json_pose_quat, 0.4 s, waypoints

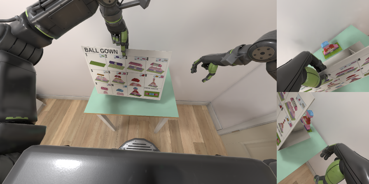R 446 -284 1012, -1 0 -100, 91 42 -1, 54, tips 15 13 124, 24 81 125, 6 81 125, -10 41 66, -21 39 60. L 488 88 1095, -24 -1 -97, -97 0 24, 0, tips 14 -39 124, 23 -51 126, 5 -53 125, -10 -43 56, -22 -41 51. Base. Head 3 55. Camera 95 2 1343, 57 3 -82, 5 -100 0
{"right": {"position": [0.446, -0.284, 1.012], "rotation": [0.002, -0.540, -0.842, 0.003], "gripper": 0.054, "thumb": [0.015, 0.013, 0.124], "index": [0.024, 0.081, 0.125], "middle": [0.006, 0.081, 0.125], "ring": [-0.010, 0.041, 0.066], "little": [-0.021, 0.039, 0.060]}, "left": {"position": [0.488, 0.088, 1.095], "rotation": [0.088, 0.704, -0.700, -0.083], "gripper": 0.000, "thumb": [0.014, -0.039, 0.124], "index": [0.023, -0.051, 0.126], "middle": [0.005, -0.053, 0.125], "ring": [-0.010, -0.043, 0.056], "little": [-0.022, -0.041, 0.051]}, "base": [0.000, 0.000, 0.000], "head": [0.053, 0.959]}

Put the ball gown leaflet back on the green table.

{"right": {"rotation": [0.002, -0.540, -0.842, 0.004], "thumb": [0.015, 0.012, 0.124], "index": [0.024, 0.082, 0.125]}, "left": {"position": [0.488, 0.085, 1.082], "thumb": [0.016, -0.060, 0.116], "index": [0.021, -0.040, 0.121], "middle": [0.005, -0.043, 0.120], "ring": [-0.010, -0.042, 0.056]}}
